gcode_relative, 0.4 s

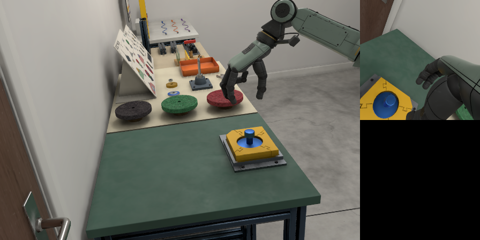R 504 -51 177, 1 0 -100, 91 41 1, 65, tips 19 14 149, 31 98 150, 8 98 150, -13 48 79. Base. Camera 363 927 582, 32 -85 -43, -95 -30 -10

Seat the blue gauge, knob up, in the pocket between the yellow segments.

G91 G1 X-0.1 Y-1.8 Z3.0 A0.0 B0.5 C-1.0 S65.1
